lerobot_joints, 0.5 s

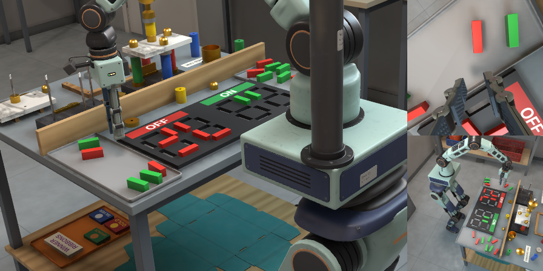R joints 2 46 24 92 -24 48 -38, 552 138 77, -1 0 -100, 94 -34 -1, 30. Torso joints 373. Base. Camera -713 952 750, 68 -59 -43, -68 -73 -8
{"j1.pos": 2.3, "j2.pos": 46.4, "j3.pos": 24.5, "j4.pos": 91.9, "j5.pos": -24.0, "j6.pos": 47.6, "j7.pos": -37.8, "grip.pos": 22, "t1.pos": 373.0, "forward.pos": 0.0, "left.pos": 0.0, "turn_left.pos": 0.0}

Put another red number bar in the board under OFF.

{"j1.pos": -5.6, "j2.pos": 53.6, "j3.pos": 21.3, "j4.pos": 78.7, "j5.pos": -22.1, "j6.pos": 51.9, "j7.pos": -26.8, "grip.pos": 22, "t1.pos": 373.0, "forward.pos": 0.0, "left.pos": 0.0, "turn_left.pos": 0.0}
